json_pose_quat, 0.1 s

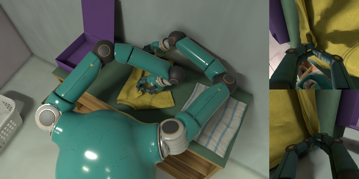R 587 -51 888, 13 65 -75, 15 74 66, 0, tips 0 -4 141, 12 7 144, -12 4 144. L 372 -67 895, 13 65 -75, -28 -70 -66, 0, tips 0 4 141, 12 -7 145, -12 -6 144. Base. Camera -194 -193 1758, 53 15 -83, 19 -98 -6
{"right": {"position": [0.587, -0.051, 0.888], "rotation": [0.032, 0.093, 0.931, 0.351], "gripper": 0.000, "thumb": [0.000, -0.004, 0.141], "index": [0.012, 0.007, 0.144], "middle": [-0.012, 0.004, 0.144]}, "left": {"position": [0.372, -0.067, 0.895], "rotation": [0.355, -0.922, 0.154, -0.010], "gripper": 0.000, "thumb": [0.000, 0.004, 0.141], "index": [0.012, -0.007, 0.145], "middle": [-0.012, -0.006, 0.144]}, "base": [0.000, 0.000, 0.000]}

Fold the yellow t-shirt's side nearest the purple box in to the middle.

{"right": {"position": [0.588, -0.048, 0.886], "rotation": [0.036, 0.091, 0.931, 0.353], "thumb": [0.000, 0.015, 0.130], "index": [0.012, -0.012, 0.135], "middle": [-0.012, -0.012, 0.135]}, "left": {"position": [0.373, -0.064, 0.892], "thumb": [0.000, -0.015, 0.130], "index": [0.012, 0.012, 0.135], "middle": [-0.012, 0.012, 0.135]}, "base": [0.000, 0.000, 0.001]}
